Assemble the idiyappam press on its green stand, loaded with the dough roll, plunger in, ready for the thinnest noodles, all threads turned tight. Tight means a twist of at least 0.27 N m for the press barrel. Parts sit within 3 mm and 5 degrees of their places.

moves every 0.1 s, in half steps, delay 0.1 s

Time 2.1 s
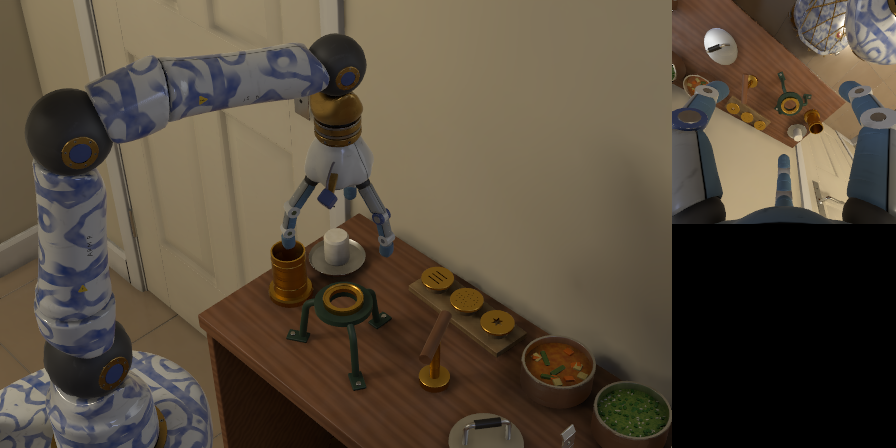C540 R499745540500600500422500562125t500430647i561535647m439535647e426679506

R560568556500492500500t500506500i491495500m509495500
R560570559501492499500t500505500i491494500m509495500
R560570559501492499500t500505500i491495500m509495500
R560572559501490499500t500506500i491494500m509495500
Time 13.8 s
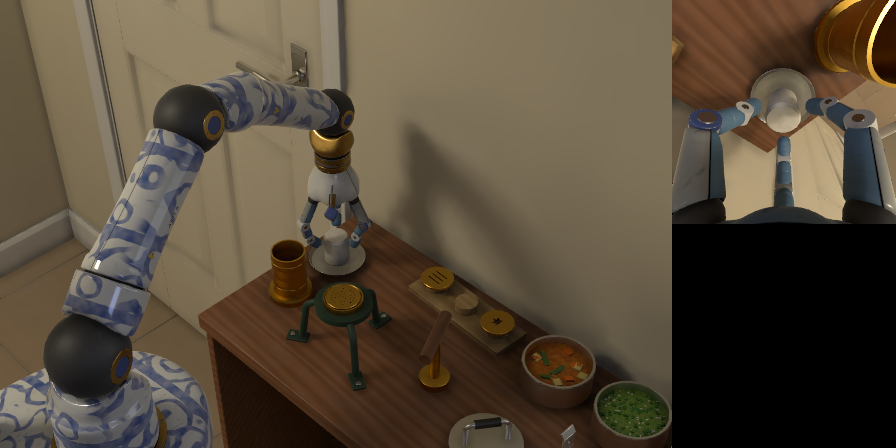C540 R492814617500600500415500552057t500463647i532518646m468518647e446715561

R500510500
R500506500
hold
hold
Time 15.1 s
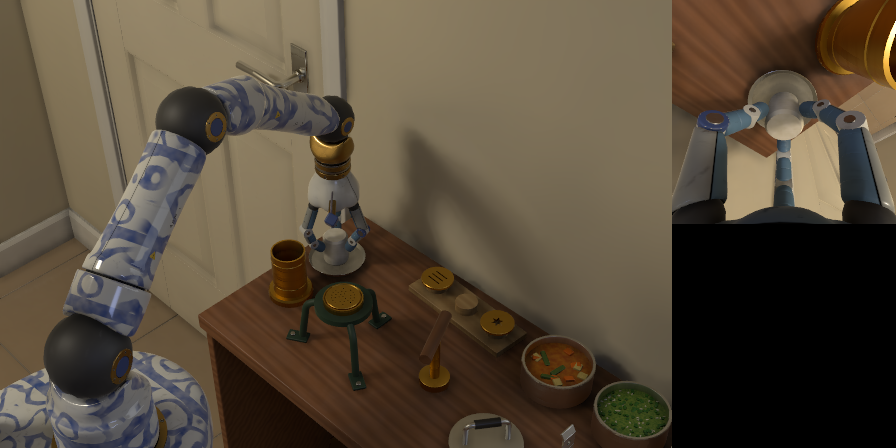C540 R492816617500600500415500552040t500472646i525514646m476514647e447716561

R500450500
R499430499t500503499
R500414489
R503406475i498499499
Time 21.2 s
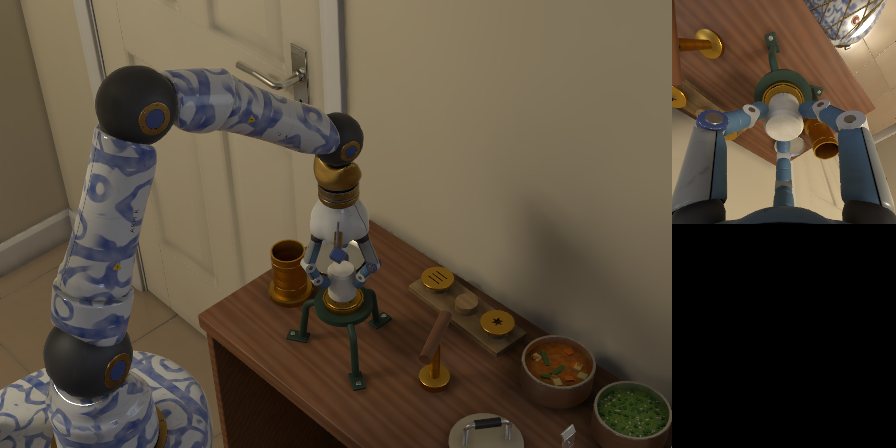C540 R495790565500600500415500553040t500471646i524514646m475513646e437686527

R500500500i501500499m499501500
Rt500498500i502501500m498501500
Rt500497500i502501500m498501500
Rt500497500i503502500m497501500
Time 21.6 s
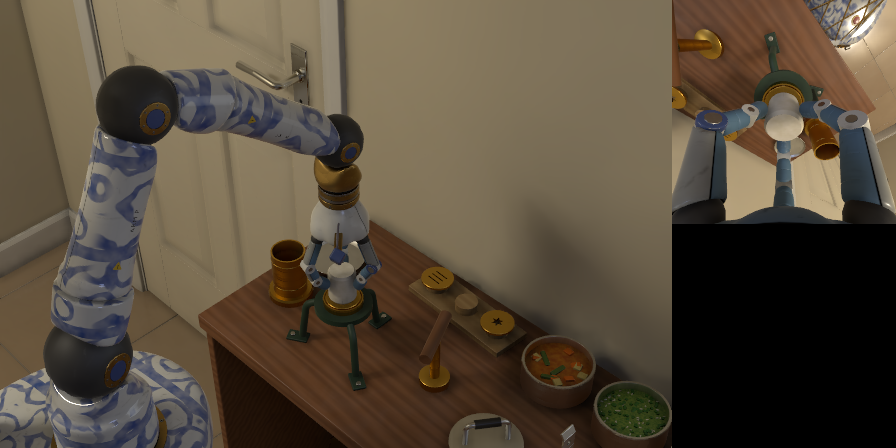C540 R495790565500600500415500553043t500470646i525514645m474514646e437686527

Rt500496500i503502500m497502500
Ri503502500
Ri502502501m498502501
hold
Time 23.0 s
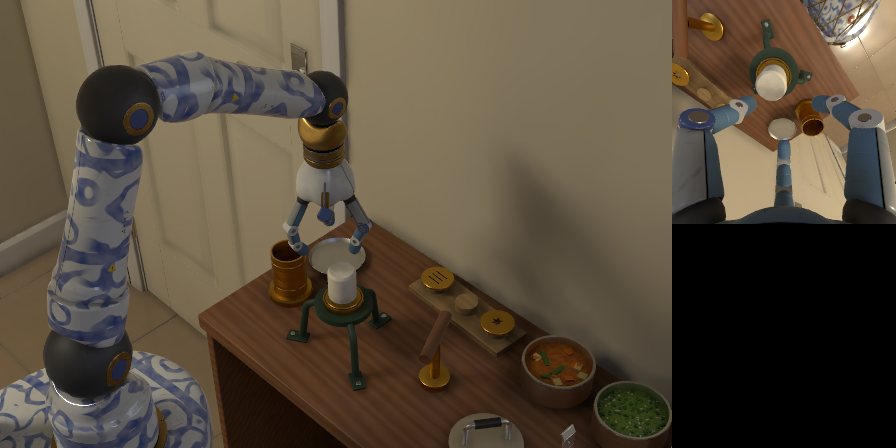C540 R488776576500600500412500548071t500457646i538522647m462522647e432684525

R438536588500486500500e492516548
R445556578501486501500e496522555
R451570567501486501500
R465572547501486501500
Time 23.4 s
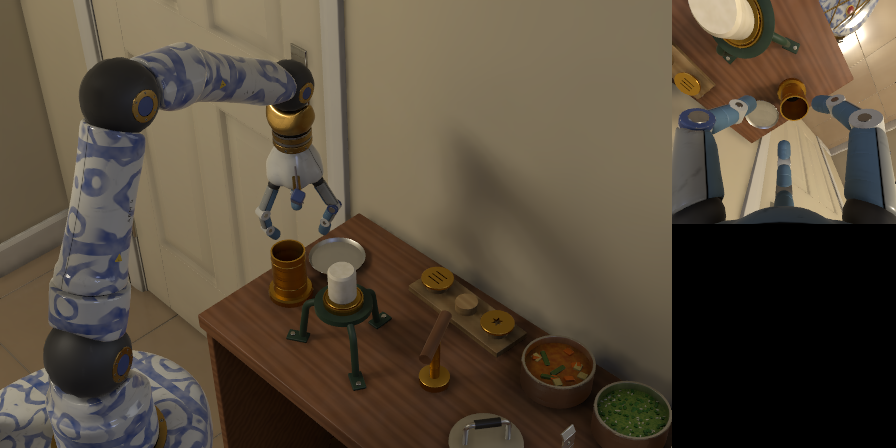C540 R477784591500600500408500540071t500457646i538522647m462522647e431687533

R478564528500488500500
R489548514500488500500
R496534504503488500500
R500518500503490500500
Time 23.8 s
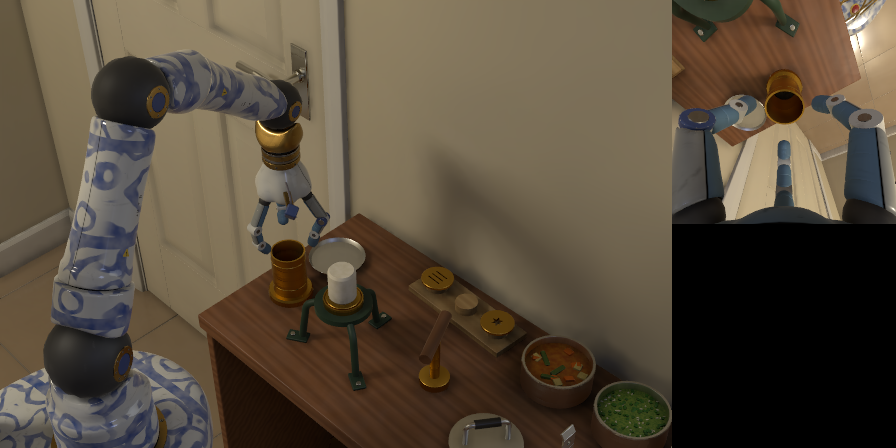C540 R473797597500600499405500531071t500457646i538522647m462522647e433691541

R500506500500494500500
R500500500500496500500
hold
hold
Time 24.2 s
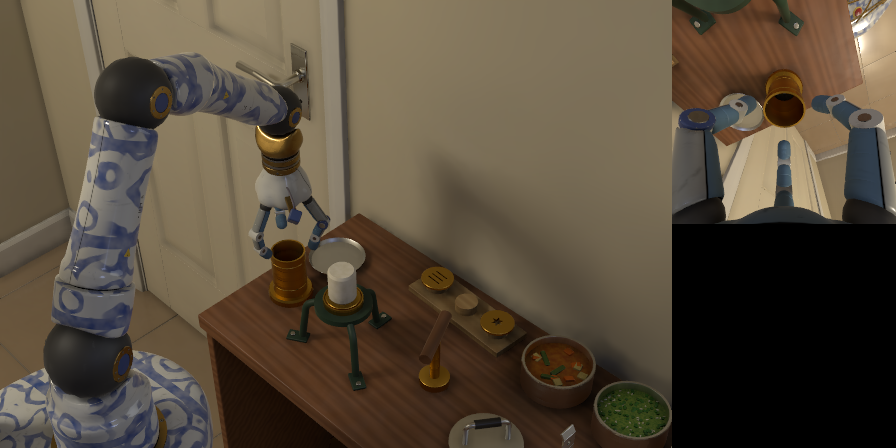C540 R473798597500600500404500527071t500457646i538522647m462522647e433692542

hold
R500508500
R497518500
R496528501
R497534500
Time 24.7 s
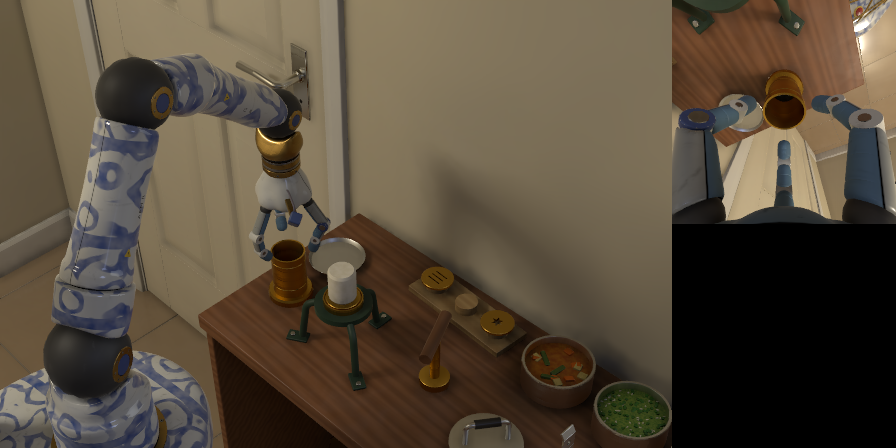C540 R473800597500600500404500527071t500457646i538522647m462522647e434692542

R500534500
R500528500
R500520500
R500514500
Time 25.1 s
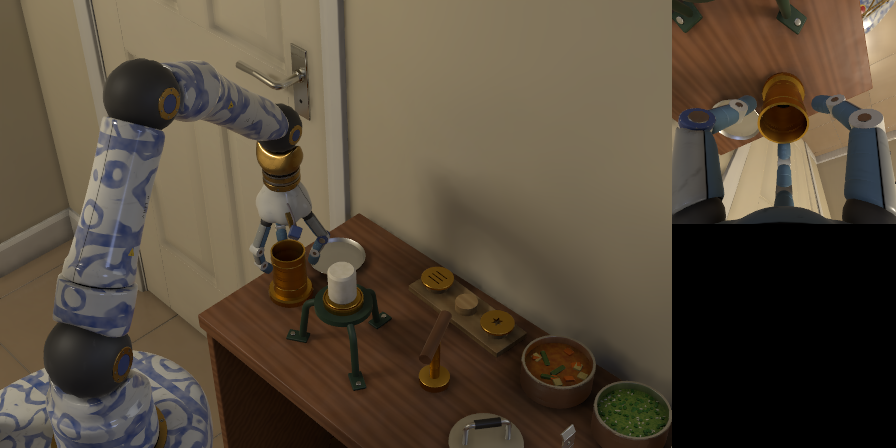C540 R472807597500600500404500527071t500457646i538522647m462522647e435695545

R500510500
hold
R500502500
Rt500502500i498498500m503498500
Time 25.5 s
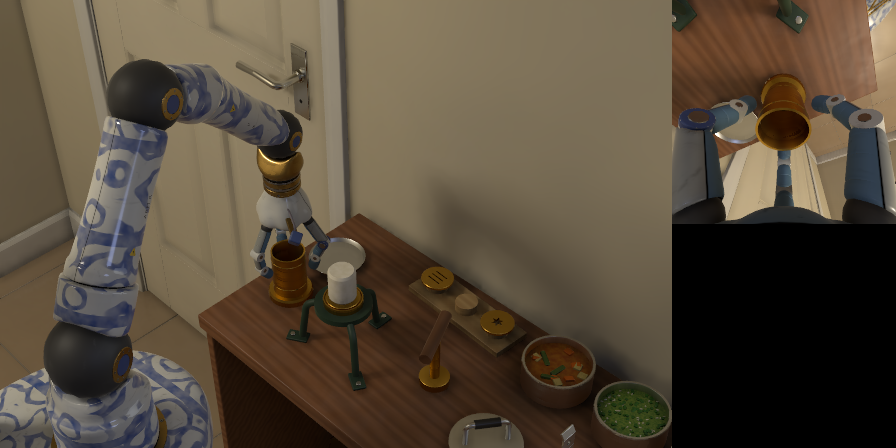C540 R472809597500600500404500527071t500457646i538522647m462522647e436695546

Rt500508500i493496500m507496500
Rt500511500i490494500m511494500
Rt500505501i496498500m504498500
Rt500506499i491495498m509495498
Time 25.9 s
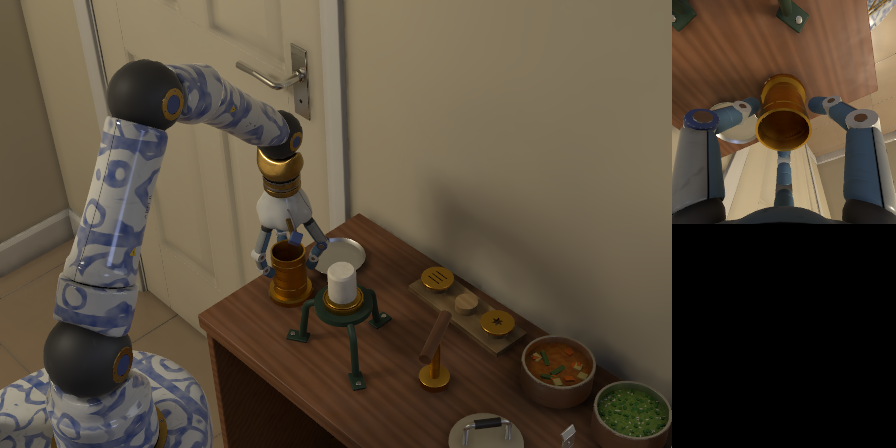C540 R473809597500600500404500527059t500463646i533519647m468519647e436696546

Rt500513496i483491494m517490493
Rt500521492i474485488m527484487
Rt500521492i475485488
R499496499
R499484499
R500470500
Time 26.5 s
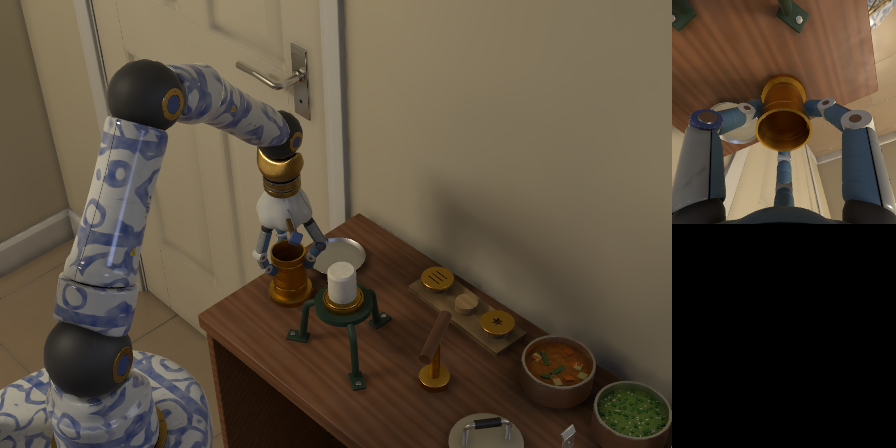C540 R472809597500600500404500527051t500466646i529517646m471517646e436696546

R500448500
R500426500
R501406499500496500500
R506396494500490500500
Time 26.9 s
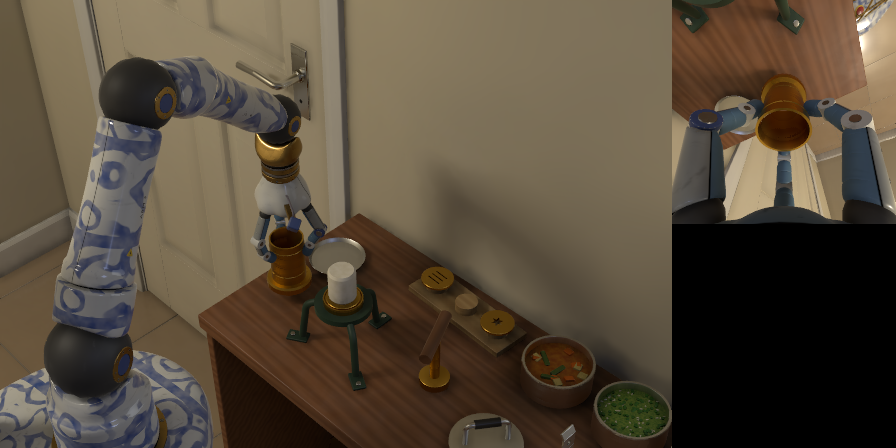C540 R472800597500600500404500527051t500466646i529517646m471517646e434692542

R511394486500486500500
R518396476500484500500
R528404463500482500500
R538414450500480500500
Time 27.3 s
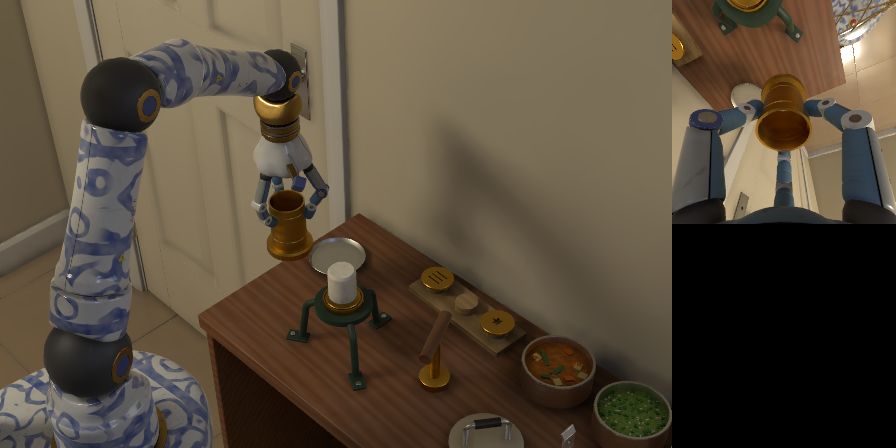C540 R474779594500600500402500518051t500466646i529517646m471517646e431686532

R545430438499478501500
R551442429499476501500
R556458423500476500500
R559474420499476499500
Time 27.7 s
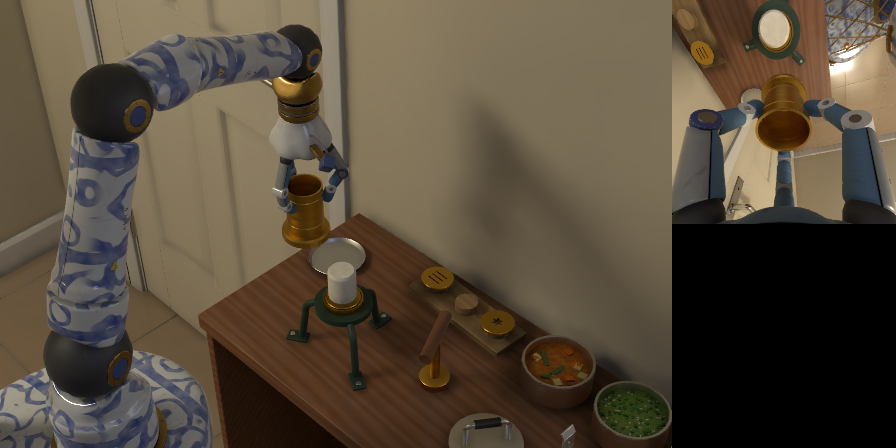C540 R483764582500600500400500503051t500466646i529517646m471517646e431683523

R551492429499478499500m524484488
R541504445499478499500
R525512463500480500500
R514514480500482500500
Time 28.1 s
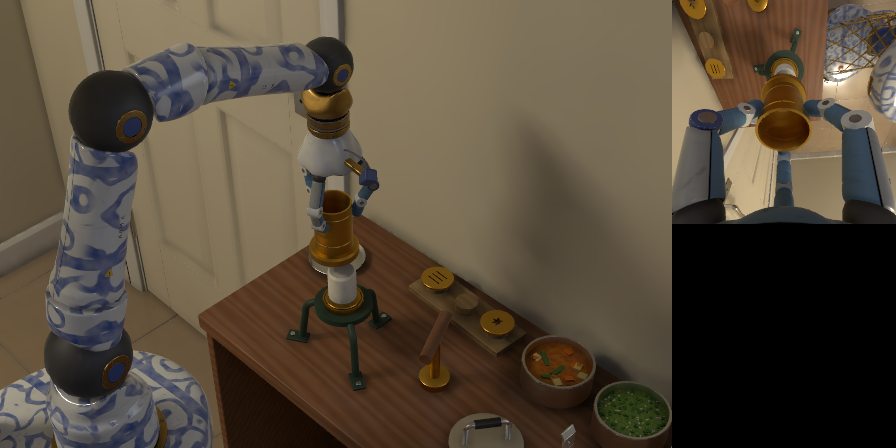C540 R493761567500600500401500486051t500466646i529517646m471516646e432681517

R506508491500486500500
R500502497499488499500
Ri477484489e496502507
R499498501
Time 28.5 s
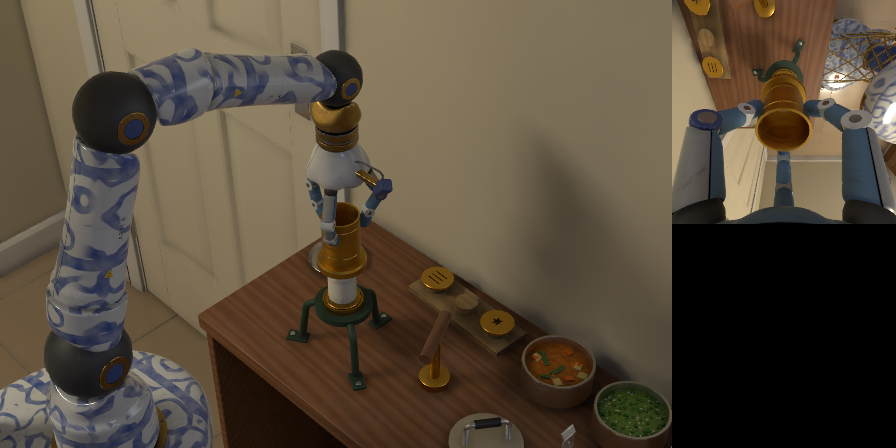C540 R495764564500600500403500475051t500466646i529517646m471516646e433682517

hold
hold
hold
hold
R500506500500496500500
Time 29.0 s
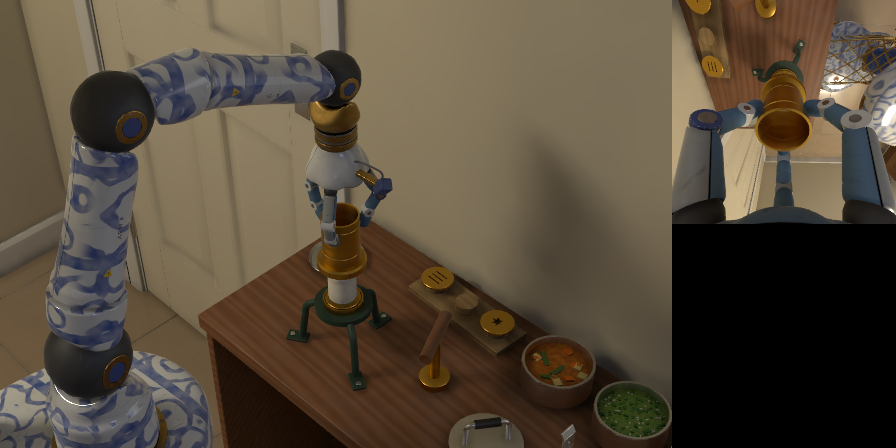C540 R495764565500600500403500474051t500466646i529517646m471516646e432682518

R501516499500492500500
R500526497500492500500
R499532499500492500500
R499536499500492500500
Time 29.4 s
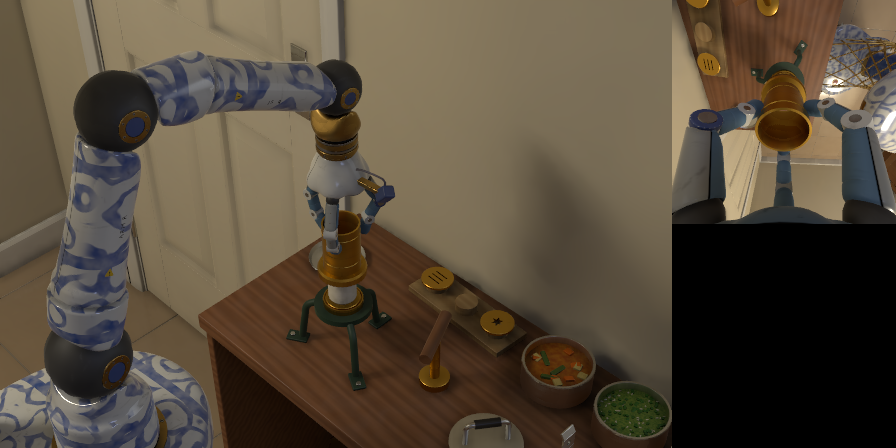C540 R495769565500600500405500470051t500466646i529517646m471516646e433682518

R500536500500492500500
R501536499500492500500
R499534499500494500500
R499528499
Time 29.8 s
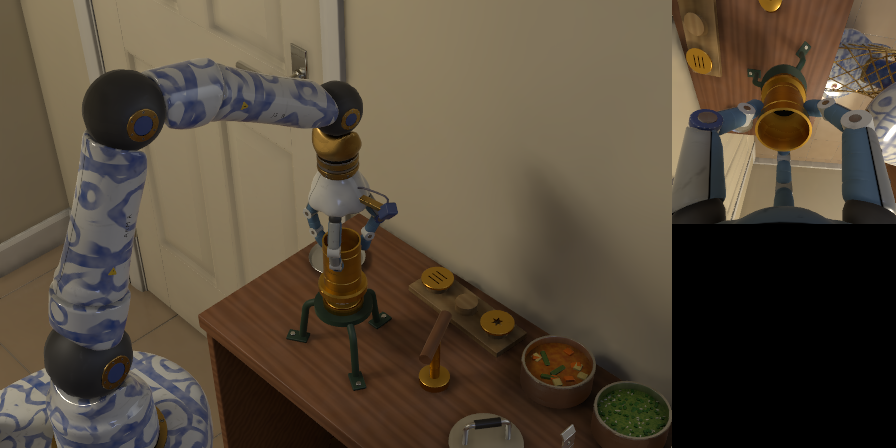C540 R496777564500600500407500464051t500466646i529516646m471516646e435683520

R499522499
R500514500
R500508500
R500502500
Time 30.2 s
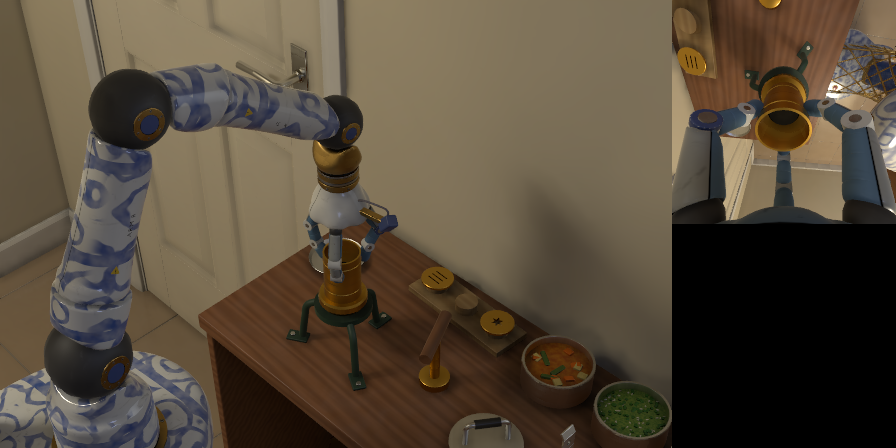C540 R495782565500600500407500463051t500466646i529517646m471516646e436684522

R501500499
hold
Ri477483489m524485489
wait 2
R500500500500546500500
R500498500500594500500
R500498500500618500500
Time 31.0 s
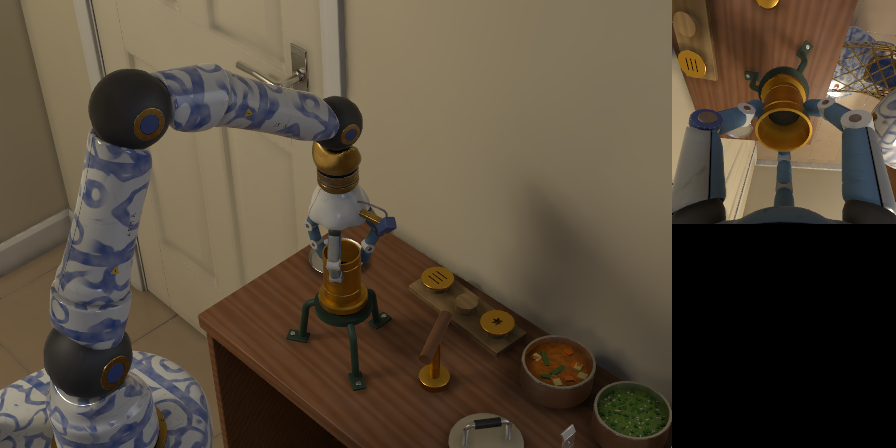C540 R495782565500600500403500474051t500466646i529516646m472517646e436684522

R500498500500620500500
R501498499500620500500t500521492i476485489m522483489
R501498499500620500500e489502517
R501498499500620500500
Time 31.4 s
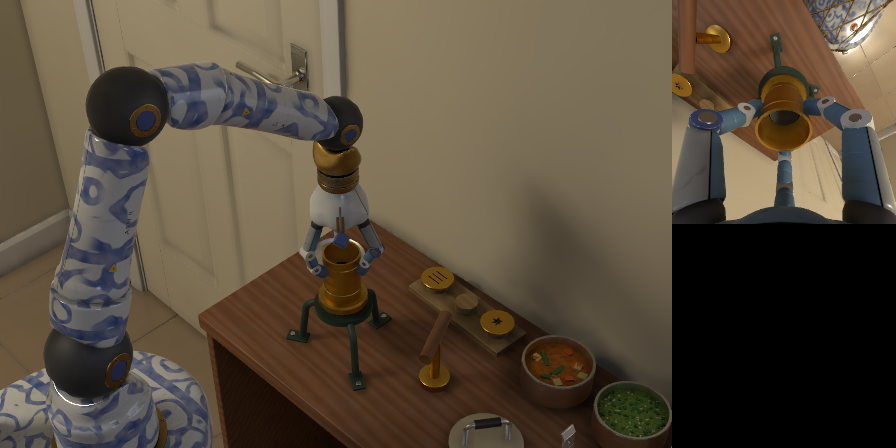C540 R495782565500600500423500564051t500466646i530515646m472518646e434684525

R500498497500622500500
R500498497499620499500
R500498500499620499500m522482489
R501498499500620500500
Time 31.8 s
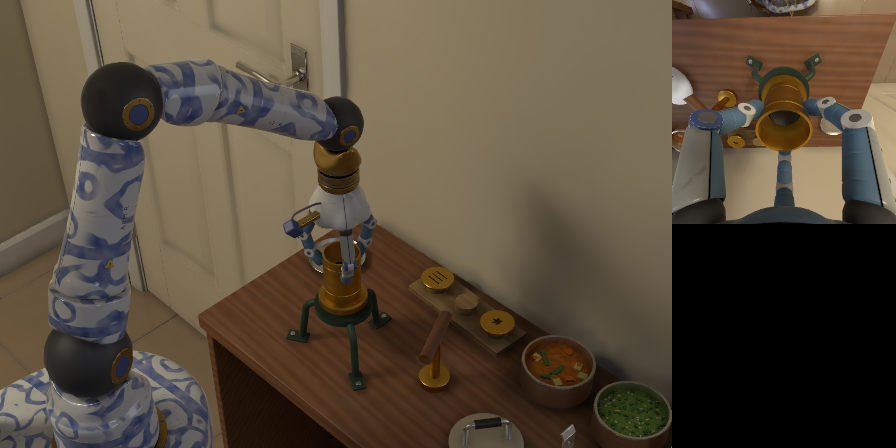C540 R495783565500600500489500599051t500466646i529516646m472518646e433685527

R500498497500620500500
R500498497499620499500e485504521
R500498497499620499500
R500498497500620500500
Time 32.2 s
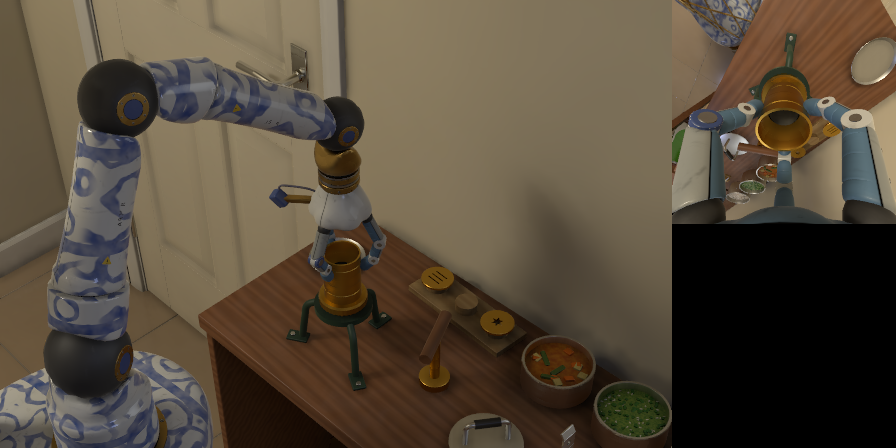C540 R495783565500600500568500573051t500466646i530516646m472517646e430686531

R500498497500618500500
R499498499499620499500i475486489m521482489
R499498499499620499500e479512530
R499498499500620500500
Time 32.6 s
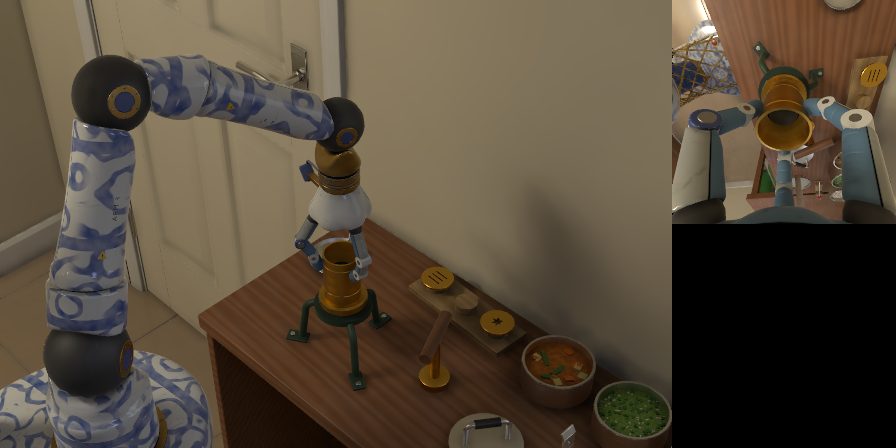C540 R495783565500600500599500484051t500466646i529516646m472517646e427688537

R499498499500618500500
R500498497499620499500
R500498497499620499500
R501498499499620499500e476526544
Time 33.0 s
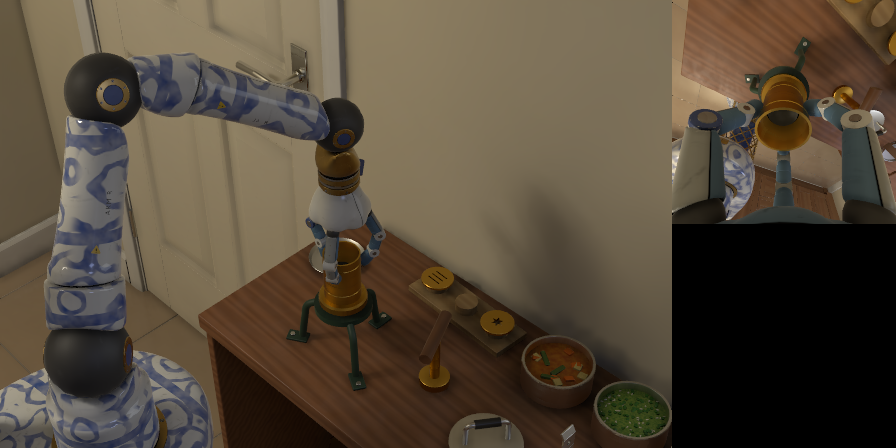C540 R495783565500600500553500415051t500465646i529516646m471516646e423691543

R501498499500620500500
R500498500500620500500
R500498500500620500500i478485489m523484489
R500498500499620499500
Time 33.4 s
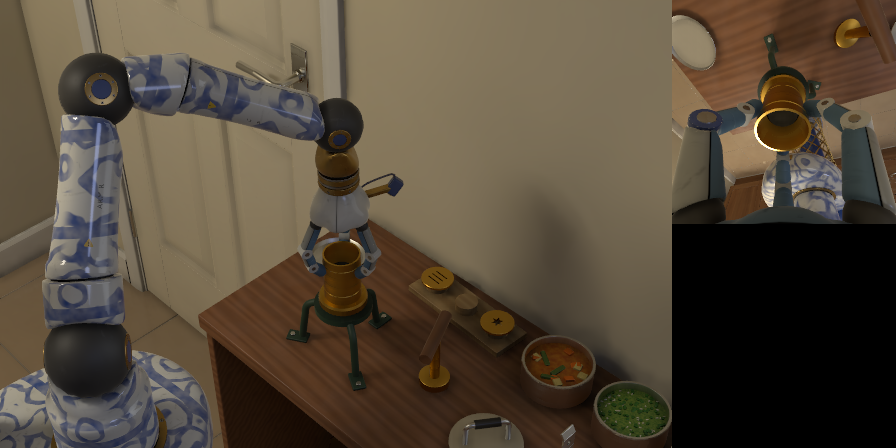C540 R495783565500600500480500402051t500465646i528516646m470515646e420695550

R501498499499618499500e483544548
R501498499500618500500
R501502499500610500500t500517495i483488493m518488493
R503500497500572500500t500506498i494496498m506495498
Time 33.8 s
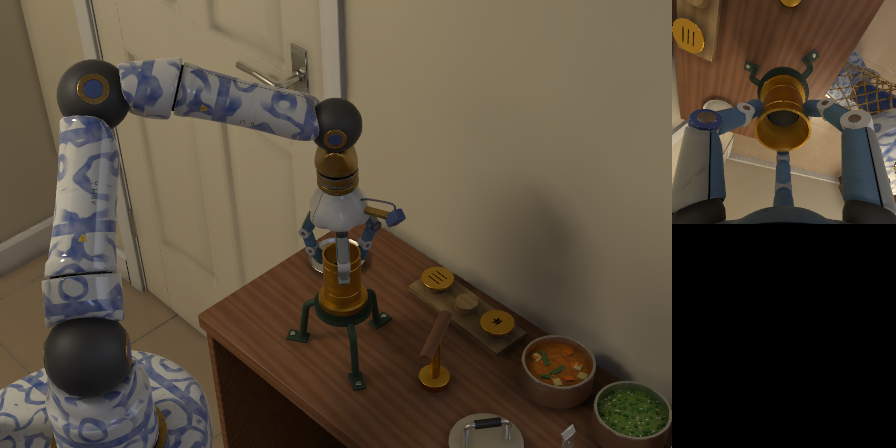C540 R495783565500600500408500461051t500465646i528516646m470516646e415706562

Rt500499500i501500500m499500500
R503500497500506500500t500498500i501500500m499500500
R501500499t500498500i502500500m499500500
Rt500497500i502501500m499500500
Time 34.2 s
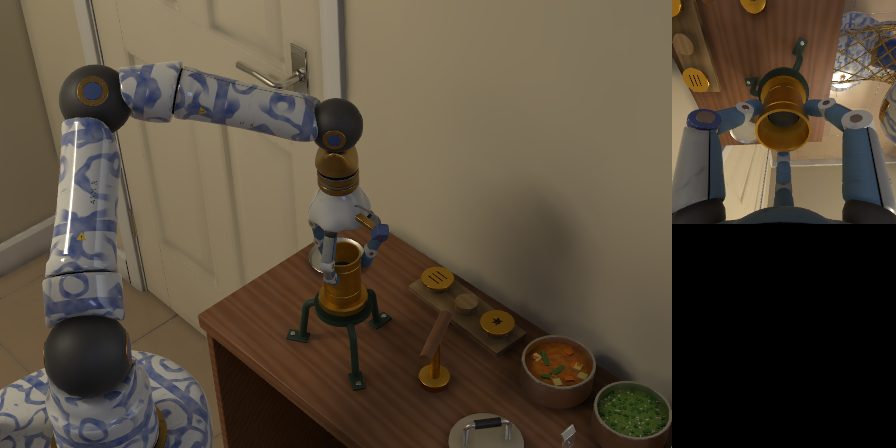C540 R495783565500600500402500482056t500464646i530517646m468518646e415707563

Rt500496500i504502500m498500500
Rt500498500m497500500
Ri502501500
Rm499500500
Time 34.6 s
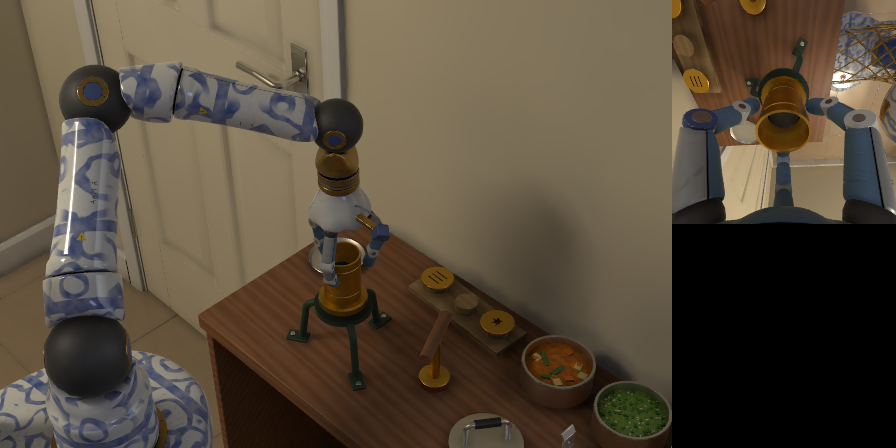C540 R495783565500600500402500482062t500460646i533519646m466518646e415707563

R500500500500490500500i502501500m499502500
R500500500500450500500t500499500
R500500500500406500500
R500500500500380500500i501501500m500501500
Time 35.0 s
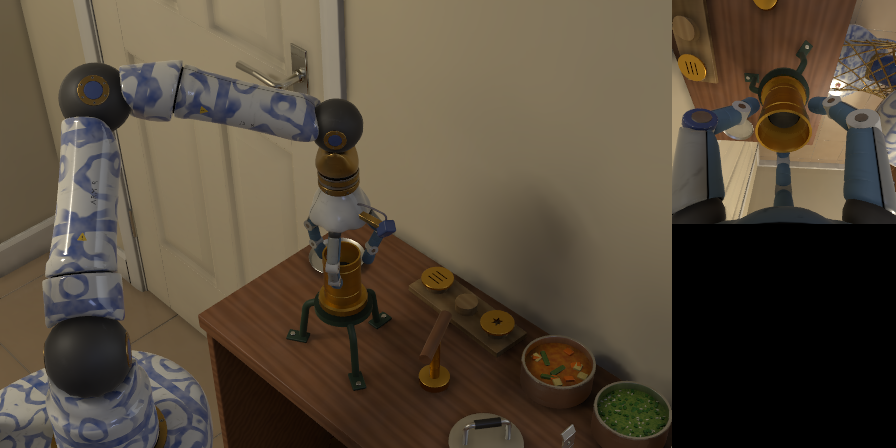C540 R495783565500600500413500450064t500460646i535520646m465519646e416703559

R500500500500376500500m500501500e515462459
R500498500500376500500
R500498500500376500500
R500498500500376500500
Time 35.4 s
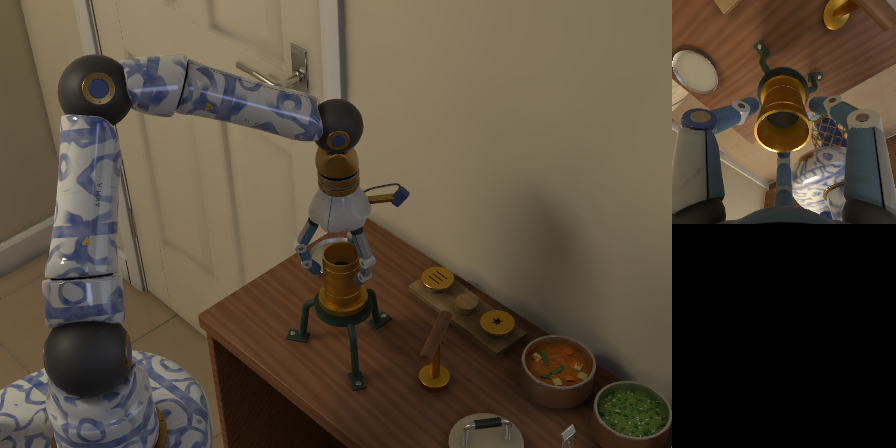C540 R495783565500600500474500403065t500460646i535520646m465520646e419697553

R500500500500376500500
R500500500499378501500
R500500500499378501500e520480466
R500498500500376500500
